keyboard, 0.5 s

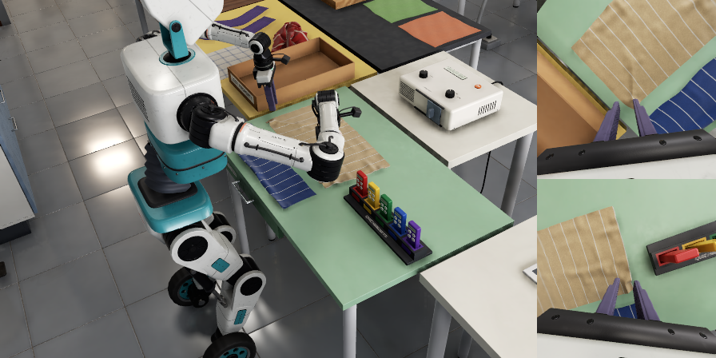R 108 1183 1430, 8 100 6, -2 6 -100, 32. L -88 1183 1813, 10 100 3, -16 4 -99, 31. Base. Camera 1999, -6 65 76, 100 9 0

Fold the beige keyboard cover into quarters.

R> d55 r5 w6 e42 j4 z3 L> d38 r4 w42 i1 e36 j5 z3
